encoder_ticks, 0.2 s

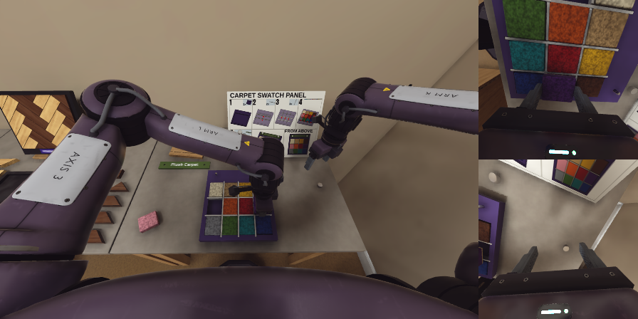R joints 116 49 -129 95 -70 15 -73, 505 -310 941, 0 0 -100, 44 -90 0, 84. L joints 97 0 -109 102 -67 -1 102, 361 -84 886, 6 -7 -100, 100 1 6, 64. Torso joints 735. Base. Head -1 52. Camera 132 -3 1439, 62 0 -79, -1 -100 0
3370,2611,576,3133,1256,2217,1215,84,3153,2045,809,3206,1287,2032,3207,64,735,0,0,2048,2042,2635

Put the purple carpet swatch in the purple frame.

3370,2611,576,3133,1256,2217,1215,84,3149,2046,805,3206,1290,2028,3205,51,735,0,0,2048,2042,2635
